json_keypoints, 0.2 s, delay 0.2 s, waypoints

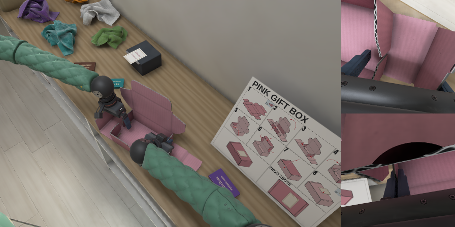R 736 -148 52, 72 3 -69, -5 100 0, 3. L 687 98 27, 1 -20 -98, -7 98 -20, 110. Base. Camera 310 -502 1037, 45 36 -82, 63 -78 0
{"right": {"points": [649.5, -151.4, 134.5, 736.9, -159.1, 51.8, 735.8, -136.4, 51.7]}, "left": {"points": [685.4, 121.8, 144.3, 682.3, 161.6, 13.8, 691.0, 34.5, 39.6]}, "base": [0.0, 0.0, 0.000]}

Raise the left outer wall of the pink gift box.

{"right": {"points": [651.9, -151.0, 128.9, 736.7, -156.9, 43.6, 735.7, -136.9, 43.5]}, "left": {"points": [685.6, 119.5, 185.4, 683.5, 147.2, 51.9, 692.2, 23.1, 89.1]}, "base": [0.0, -0.2, -0.001]}
